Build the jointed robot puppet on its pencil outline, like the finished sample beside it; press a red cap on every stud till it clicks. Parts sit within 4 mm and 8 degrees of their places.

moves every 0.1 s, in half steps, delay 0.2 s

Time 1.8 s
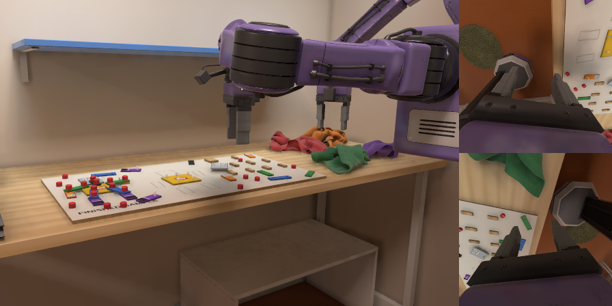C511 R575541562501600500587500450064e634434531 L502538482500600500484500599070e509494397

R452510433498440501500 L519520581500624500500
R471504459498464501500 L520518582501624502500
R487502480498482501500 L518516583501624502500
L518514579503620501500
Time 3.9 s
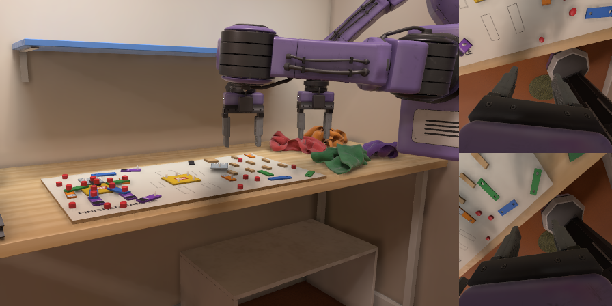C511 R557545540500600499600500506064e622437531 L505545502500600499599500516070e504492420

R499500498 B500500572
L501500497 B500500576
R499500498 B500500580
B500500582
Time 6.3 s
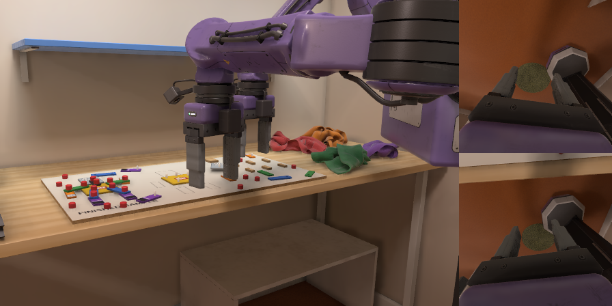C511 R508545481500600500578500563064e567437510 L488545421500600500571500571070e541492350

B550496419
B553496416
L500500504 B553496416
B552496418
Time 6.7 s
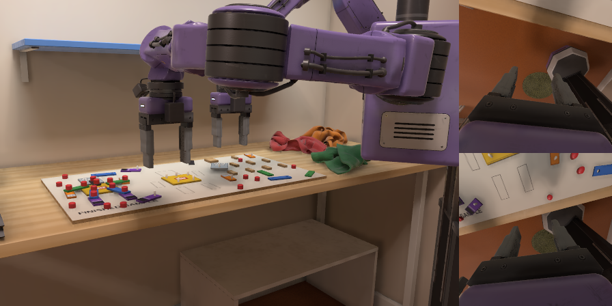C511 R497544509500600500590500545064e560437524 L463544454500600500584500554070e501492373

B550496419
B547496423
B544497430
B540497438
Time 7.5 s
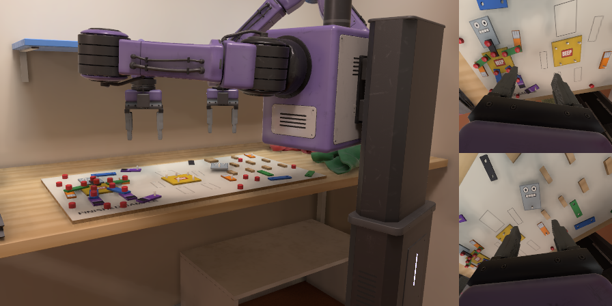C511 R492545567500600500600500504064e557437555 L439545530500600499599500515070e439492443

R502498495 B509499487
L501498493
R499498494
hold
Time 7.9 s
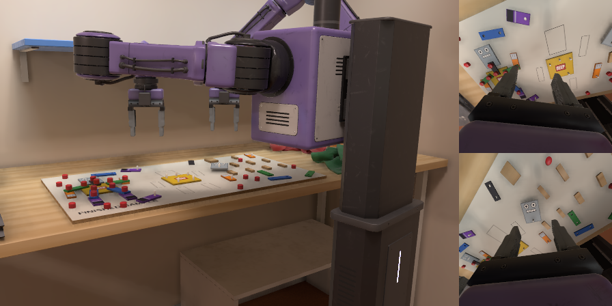C511 R493545575500600500600500498064e557437560 L438545542500600499600500508070e431492458

hold
hold
hold
hold
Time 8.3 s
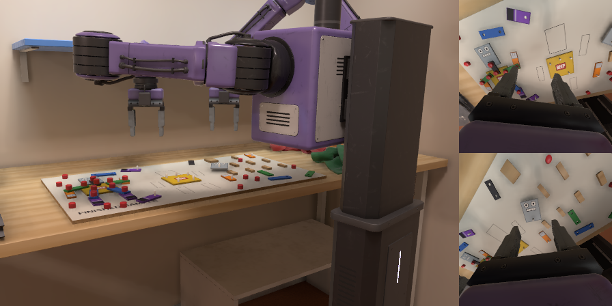C511 R493544574500600500600500498064e557437560 L438545541500600500600500508070e431492458

hold
R495552498500498500500 L493510508500518500500 B500500500
R488602500500496500500 L486524519500540500464
R486628499 L474544535500572500500
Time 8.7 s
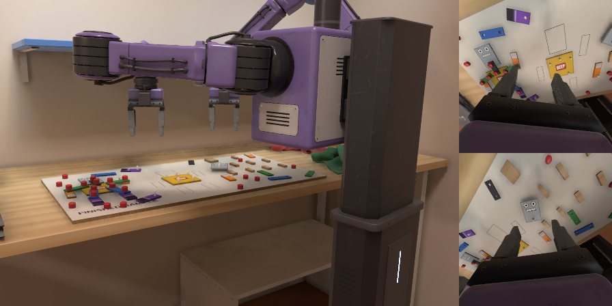C511 R493545574500600500600500498064e557437560 L438545541500600500600500508070e431492458

R484616500500496500500e440564528 L463558548500594500500
R488582500e461548524 L456564554500608500500
R497550499501498502500e477530517 L456562556503614501500
R500524500 L455560559503616501500
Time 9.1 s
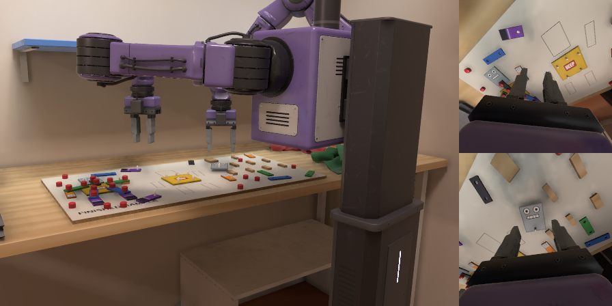C511 R491563574501600500600499500064e547445563 L434552547500600499595499468034e432492463

L453558560503616501500
L453554560503610501500
R500502500 L457548555501600502500
L467538543500578500500
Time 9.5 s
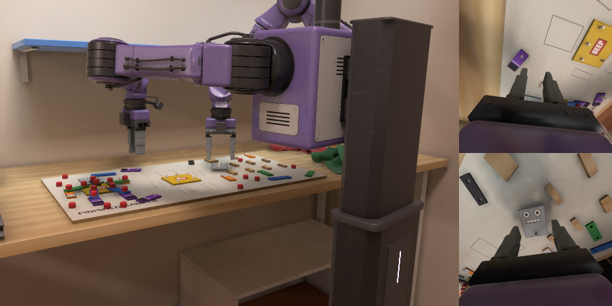C511 R491568574500600500600500501064e544449566 L426562557500600500555500417034e433494473

L476526531500556500500
L486520517501532502500
L493518508
L498514501
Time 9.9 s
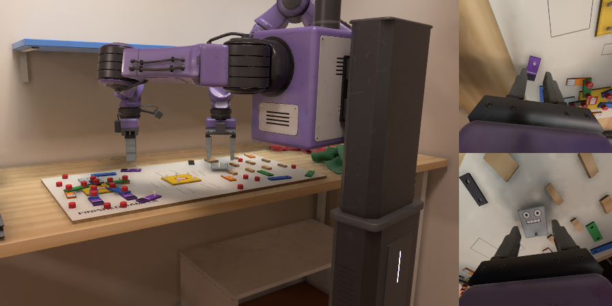C511 R491568574500600500600500501064e544449565 L421568564500600499515499401034e436496482

L500510500
L500504500
hold
hold
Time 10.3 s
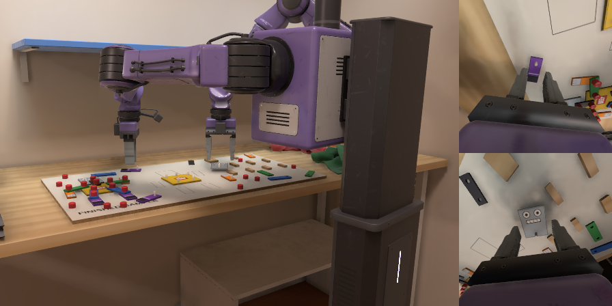C511 R491568574500600500600500501064e544449566 L420570564500600500511500401034e436497484

L499514503501502497500
L500530504
L500536504
L499532503
L501522502
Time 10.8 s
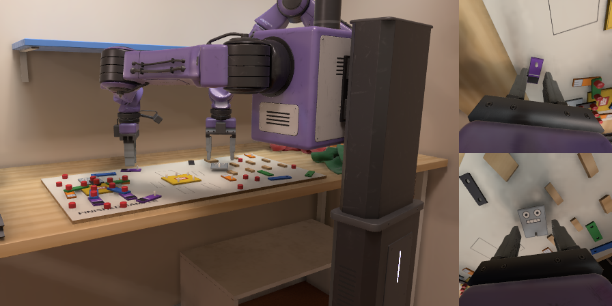C511 R491568574500600500600500501064e544449566 L420572565501600500510500401034e436499484

L500512500
hold
L500502500500500500466
hold
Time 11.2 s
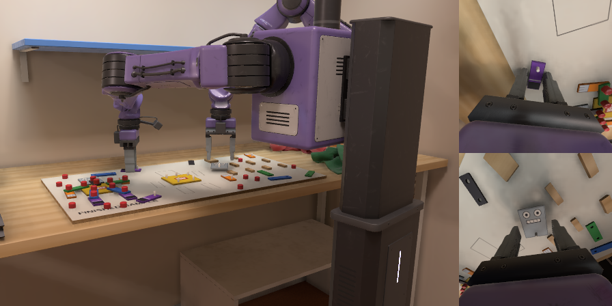C511 R491568574500600500600500501064e544449566 L420577565501600500510500401034e437501485

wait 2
L500498500
L500492500
L500480500e498498492
L503464496
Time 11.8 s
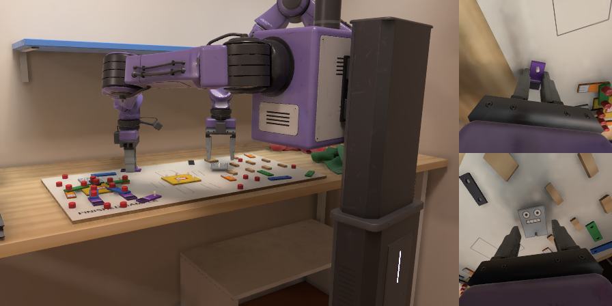C511 R491568574500600500600500501064e544449566 L420577565501600500510500401025e437501485

L507452492500498500500
L519448480500480500500
L533452464500458500500
L559468438498426501500
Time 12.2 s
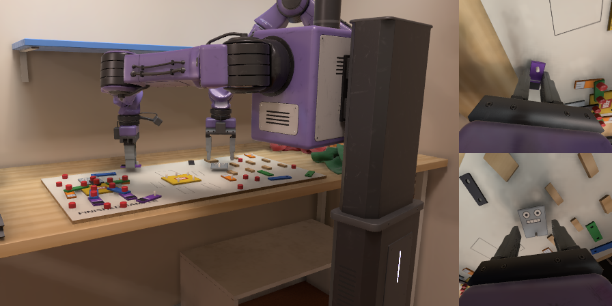C511 R491568574500600500600500501064e544449566 L421572565501600500510500401025e436500484

L582482412498400501500
L597492394500384500500
L604496386499376498500
L606500385499374498500e493518392
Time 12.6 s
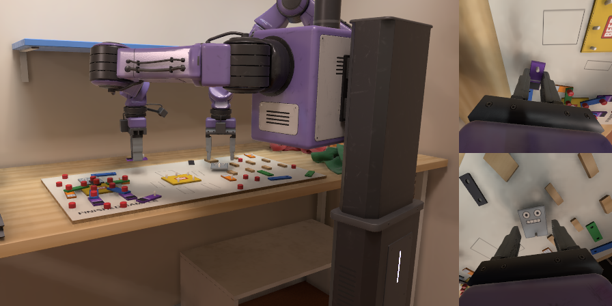C511 R491568574500600500600500501064e544449566 L428566556500600501543501410025e433496473

L607500387499374498500e500522400
L607502387499374498500e506526408
L605502388499374498500
L599508393499380498500
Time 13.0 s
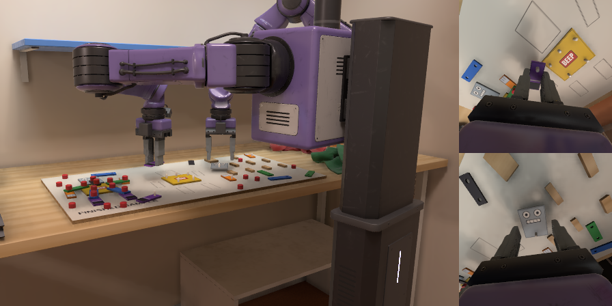C511 R491568574500600500600500501064e544449566 L445565538499600501592501460025e431499455

L588514403499392498500
L569520426499416498500
L547522449499440498500
L528524473497466499500
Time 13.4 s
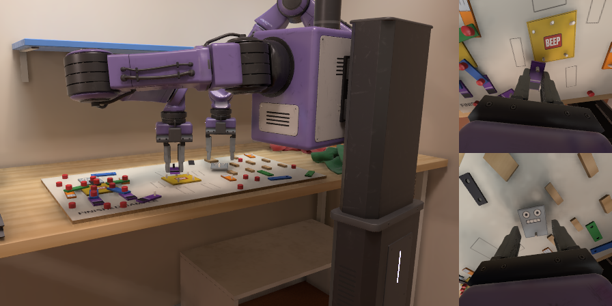C511 R491568574500600500600500501064e544449566 L462566520499600501596500527025e433502441

L514522488
L505516497
L500510500500498500500
L500504500
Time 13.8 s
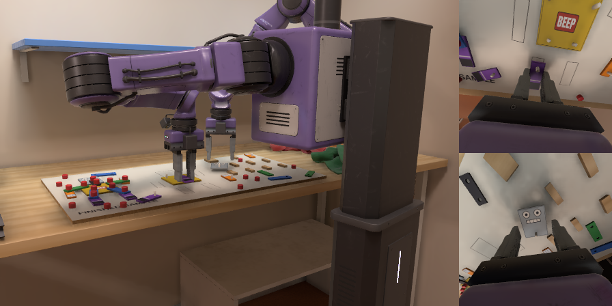C511 R491568574500600500600500501064e544449566 L468570514500600500586500551025e434503438

hold
hold
L502512499
L502524499503498501500
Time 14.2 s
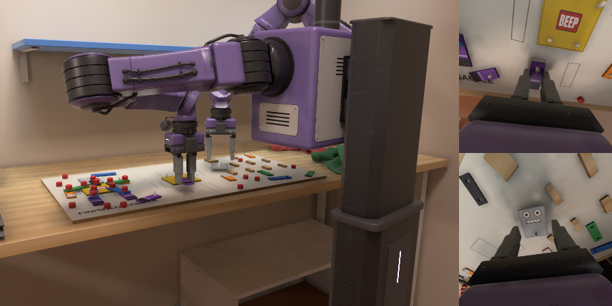C511 R491568574500600500600500501064e544449566 L468571514500600500585500552025e434504438

L502530499
L500528500
L500520500500500500500
L500512500
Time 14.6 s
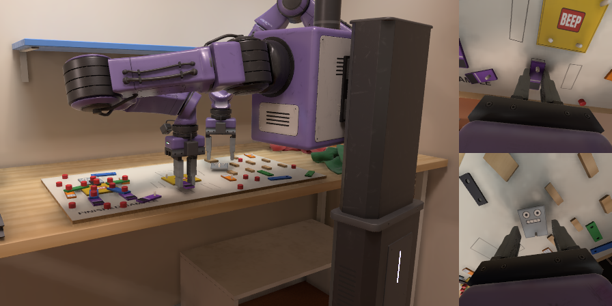C511 R491568574500600500600500501064e544449566 L468574513499600501585500553025e435505438

L500506500
hold
hold
R496504502 L500502500500500500510
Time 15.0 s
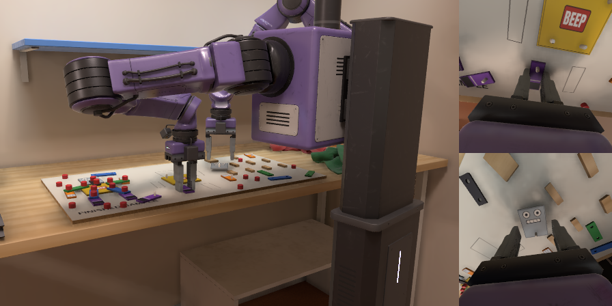C511 R491568574500600500600500501064e544449566 L468577513500600501585500553025e435505438

R494510506 L500502500500500500509
R496520505
R497526504e489520513
R498528501e491520516 L500494500
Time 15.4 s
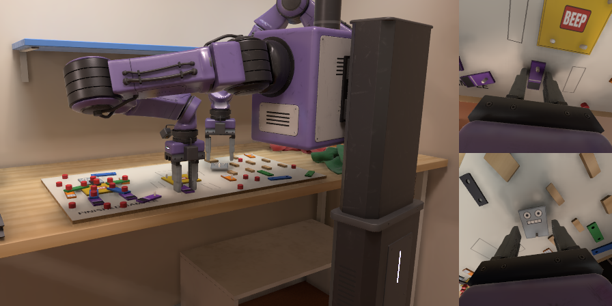C511 R490569575500600500600500501064e544450566 L468577513500600501585500553034e435505438

R500526500e494520517 L500484500
R500520500 L498466496
L494452494500502500500
R500504500 L486450487500518500500
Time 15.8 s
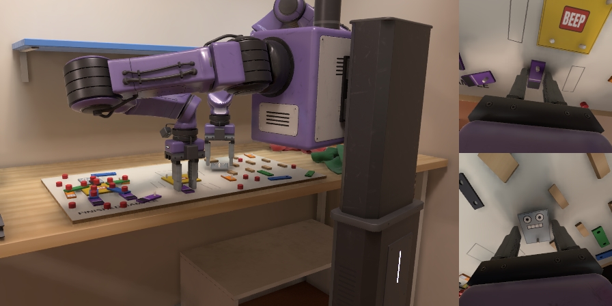C511 R490574575500600500600500501064e542453568 L468575513500600501585500553034e435505438

R500502500500500500460 L476458481500540500500
R500500500500500500460 L458470469500568500500
R500500500500500500460 L443478454500592500500
R500500500500500500490 L433488441498608501500
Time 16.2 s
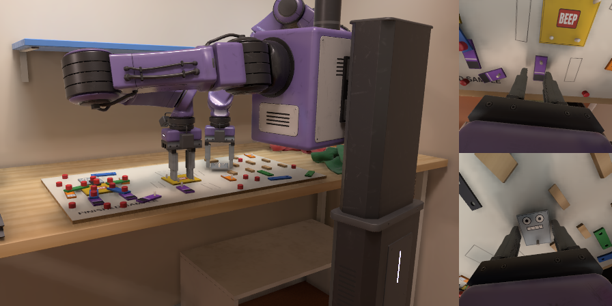C511 R490575575500600500600500501055e542454569 L466568511500600501591500541034e435502434

R500500500500500500490 L434494434498614501500
R500500500500500500490 L442504432498608501500
R500498500 L451512436498598501500
R500492500 L463516450498578501500
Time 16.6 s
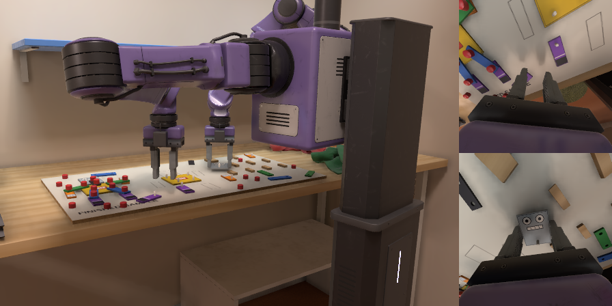C511 R490575575500600500600500501055e542454569 L455566502500600501599500483034e441498421

R500480500 L474516466498556501500
R497464499 L485516481500532500500
R491452496500498500500 L493516492500516500500
R474456489500492500500 L498514496
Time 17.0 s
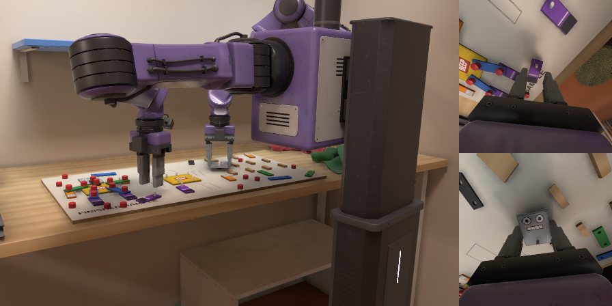C511 R490573575500600500600500501055e542453569 L449568494500600500583500444034e448498411

R453466480500482500500
R420482466500468500500e471532502
R393492454500456500500e459562516
R374498446500448500500e450590525
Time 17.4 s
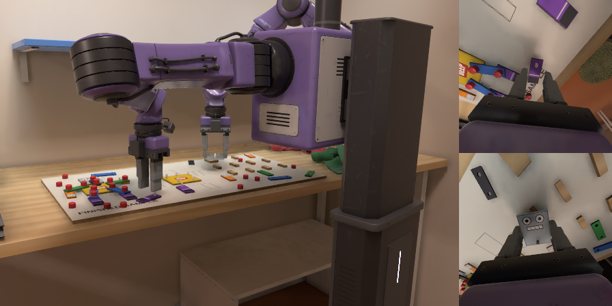C511 R485566573500600500600500507055e544451568 L449570493500600501580500440034e449498410

R369500444500446500500e447610524
R375506450499448503500e447622516
R389514456499454503500e450626500
R416520468499464503500e461610492
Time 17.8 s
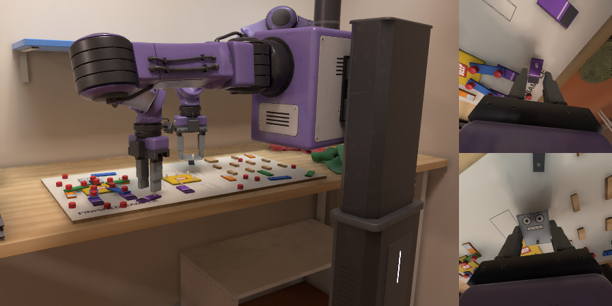C511 R465566564501600500594499535055e537464571 L448570493500600500580500440034e449498411

R442524477501474502500e472584481
R466522489e486554487
R485522494e492534493
R496516497e496522502
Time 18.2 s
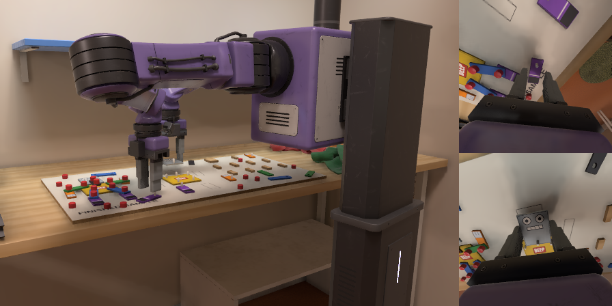C511 R451569559501600500585500553055e529482570 L448570493500600501580500440034e449498411

R500510500e502516508 L501500502
Re504508507
hold
hold
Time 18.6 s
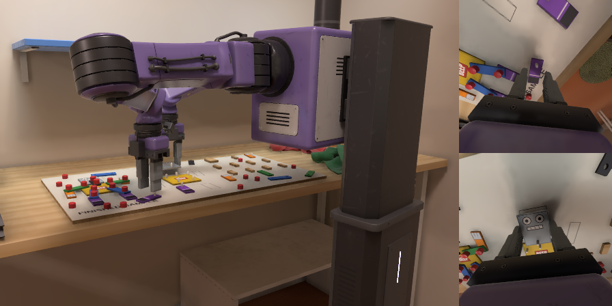C511 R450571558500600500584500555055e528487569 L448570493500600501580500440034e448498411

hold
R500514500
R500526500 L500500500
R499534498
R499528498
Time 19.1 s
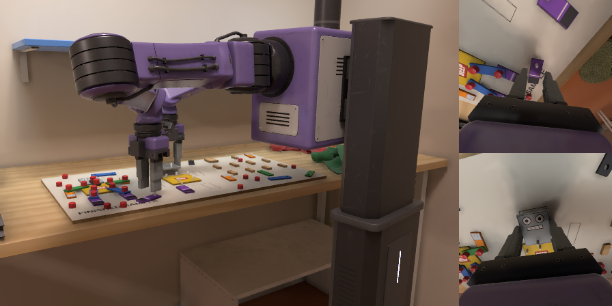C511 R450572558500600500584500554055e528488570 L449570493500600501580500440034e448498411

R499520498
R500512500
hold
hold
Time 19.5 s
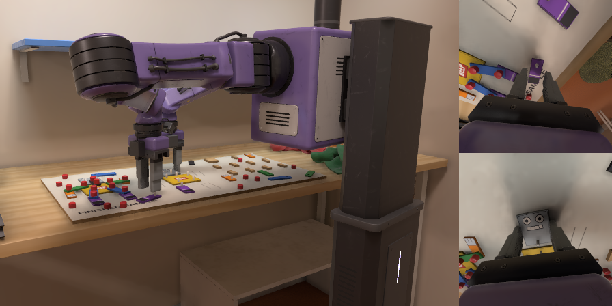C511 R450577558500600500584500555055e527491569 L448570493500600501580500440034e448498411

hold
R503506501499500498510 L500516500
R503506501499500498509 L503530501
L503536501
R500504500 L501532502
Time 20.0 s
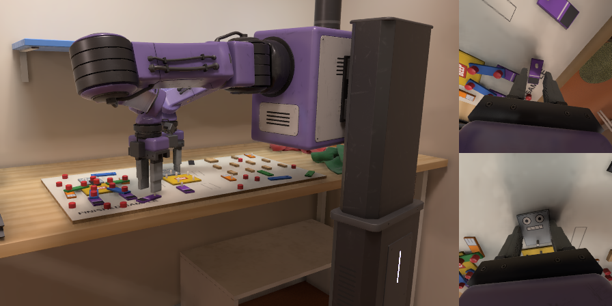C511 R450576558500600500584500554064e527492569 L449571493500600501580500440034e448498411

R500496500 L500522500
R500486500 L498512501
R504468503500500500500
R508452507 L500502500500500500466
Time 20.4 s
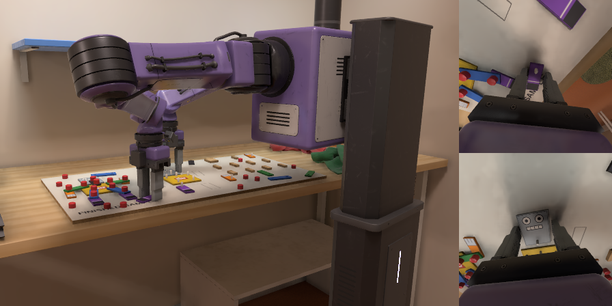C511 R450576558500600500584500555064e527492569 L449576493500600500580500440034e447498412

R520446519
R534450534500504500466
R560466563500506500500
R584480586500508500500
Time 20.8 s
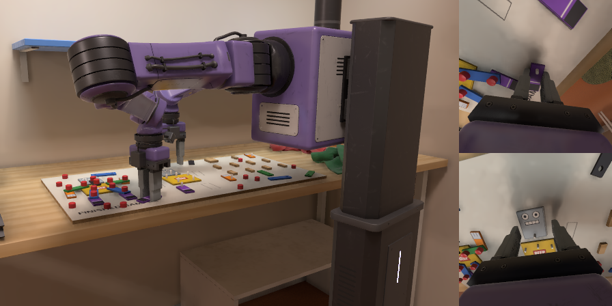C511 R452569560500600500584500554063e529486571 L449577493500600501580500440025e447498412

R603492603499510498500e583448593
R610496608499510498500e591456591 L500500500
R611500610499510498500 L500492500
R611500610499510498500 L500482500
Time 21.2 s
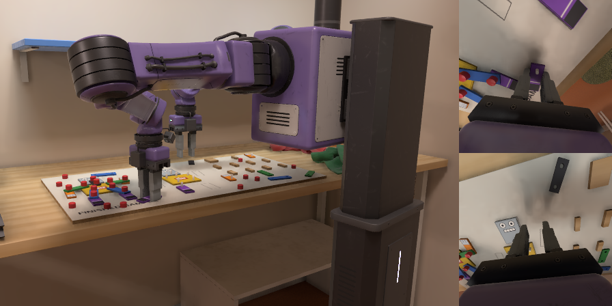C511 R465566574500600500586500550030e538476583 L449577493500600500580500440025e447498412

R611500610499510498500 L504464503
R611500610500510500500 L507450508498496501500
R611500610500510500500e605488554 L518448524498480501500
R611502610500510500500e605496550 L530452543500460500500
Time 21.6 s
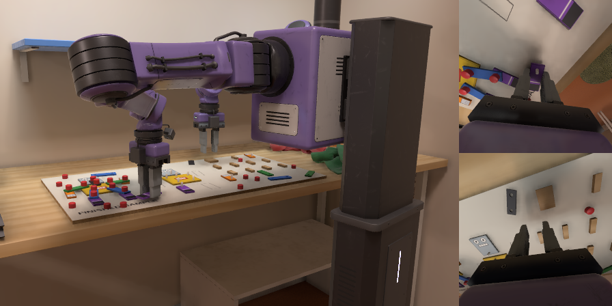C511 R483565592500600500589500545030e554470596 L449573493500600501580500440025e448498412

R611500610499510498500e605502542 L557468571499430498500e449508578
R610502608499510498500 L586482594500404500500
R603506603499510498500 L613494602500388500500
R592510593502508499500 L626500600502382499500
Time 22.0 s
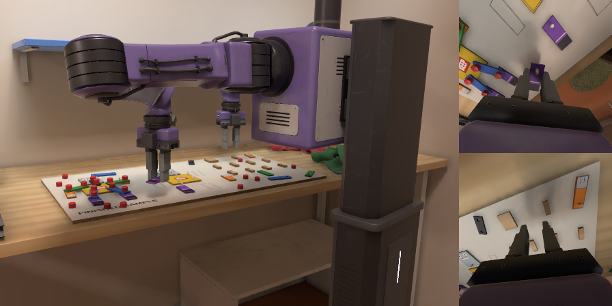C511 R501565610499600500592501540030e572469605 L455566501500600500593500463025e444498417

R571516571502506499500 L623506590502386499500
R549516548502504499500 L610512583502396499500e479550649
R528518526 L582520567502418499500
R511520512 L556524547502442499500
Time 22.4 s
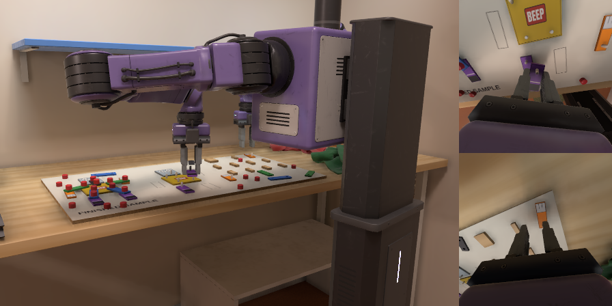C511 R515567625499600500593501536030e586470608 L474566517500600499596500526025e433502442

R502516504 L528524526502466499500
L513522511
L504516503
hold
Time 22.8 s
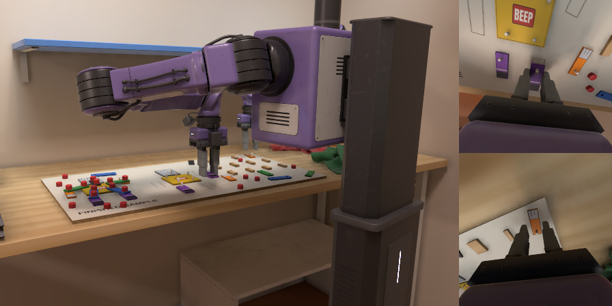C511 R518570627500600500594500535030e587471609 L483570525500600500583500556025e433509458

hold
hold
hold
L500514500
L503524501
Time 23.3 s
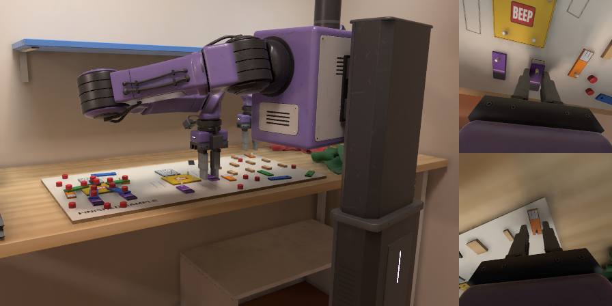C511 R518570627500600500594500535030e587472609 L484571525500600500582500557025e433510458

L503532501
L503528501
L502520499
L500512500
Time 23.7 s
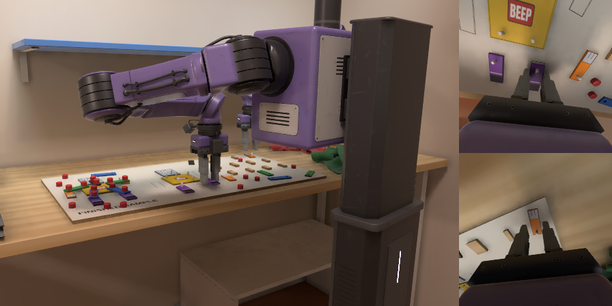C511 R518570627500600500594500535030e587472609 L484575525500600500582500557025e433512459

hold
hold
hold
L500504500500500500510
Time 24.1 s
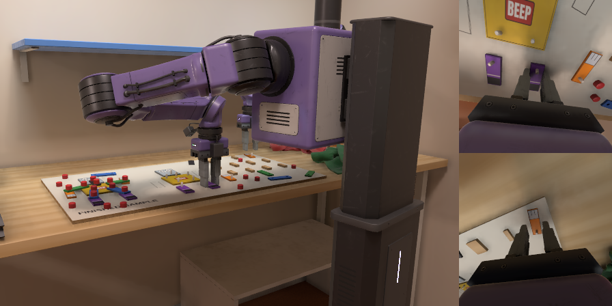C511 R518570627500600500594500535030e587472609 L484577525500600500582500557025e433513459

L500504500500500500509
L500502500
R500500500 L499494498
L500484500
L502466504
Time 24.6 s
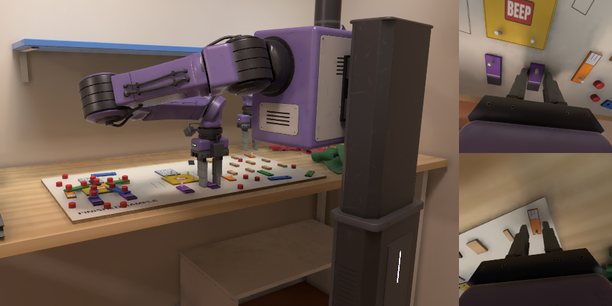C511 R518570627500600500594500535030e587472609 L484577525500600500582500557034e433513459

L504452507500502500500
L508454510500516500500
L510466515500536500536
L516474521500564500500
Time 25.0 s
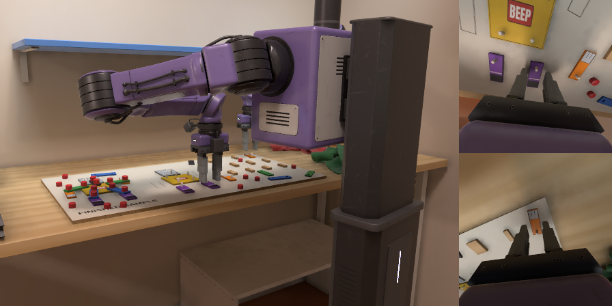C511 R518570627500600500594500535030e587472609 L484572526500600500582500557034e433511460

L521478530500584500500
L526482534500598500500e502474554
L528488539500604500500e508480560
L529494541500606500500
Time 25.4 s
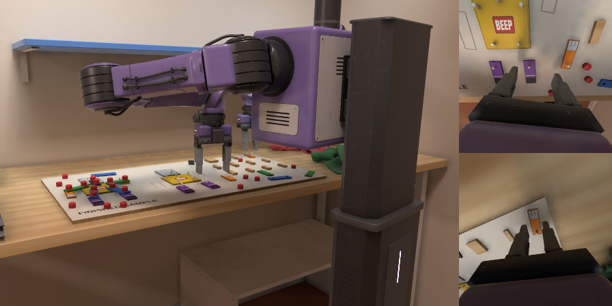C511 R518570627500600500594500535030e587472609 L487567529500600500595500530070e433507465

L529498544500606500500
L528504542500606500500
L529508541500606500500
L527510537500600500500
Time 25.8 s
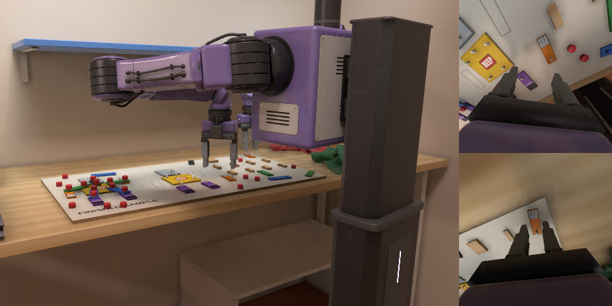C511 R518570627500600500594500535030e587471609 L491566536500600500596500471070e434503475

L524512535500590500500
L519512526500570500500e511494533
L512510518502550499500
L508512510502528499500
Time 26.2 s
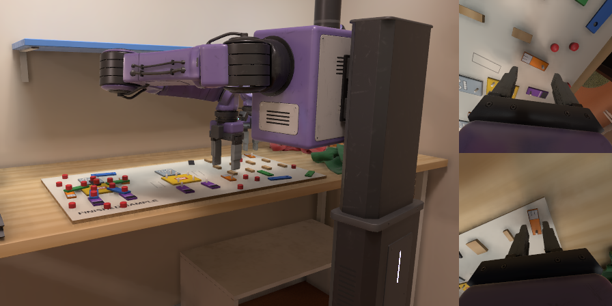C511 R518570627500600500594500535030e587471609 L496567542500600500564500424070e437499484

L502514504
L501512502500504500500
L500508500
hold
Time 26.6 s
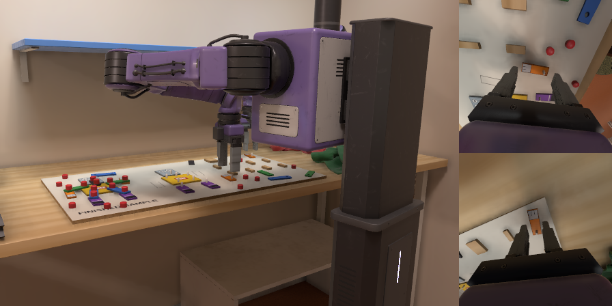C511 R518570627500600500594500535030e588472609 L497569545500600500546500411070e438499487

hold
hold
L500516500
L501530502
L501538502
